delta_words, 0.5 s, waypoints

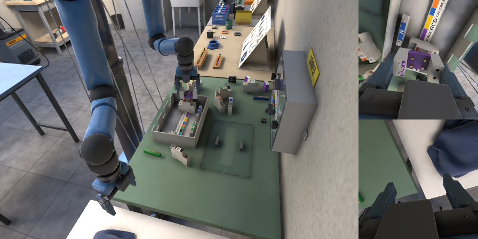R -230 606 338, 0 100 0, -45 0 -89, 94. L -7 601 871, 1 100 1, -99 1 13, 84. Base. Camera 738, -6 67 74, 100 8 0

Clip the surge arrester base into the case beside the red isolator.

R right 0 L left 22 down 7 near 33 cw 9 tipleft 1 close 11
